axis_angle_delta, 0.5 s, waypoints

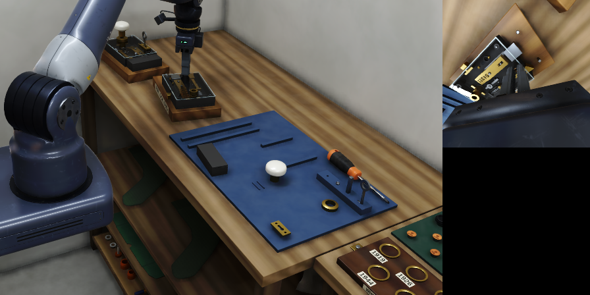R 547 353 75, 0 0 -100, 58 82 0, 7. Base. Camera -147 -972 755, 45 72 -53, 87 -50 7

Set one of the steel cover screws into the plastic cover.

position: -0.1 0.0 0.0; rotation: 0.00 0.00 -1.00 66.7; gripper: 0.0
base: 0.0 0.0 0.0
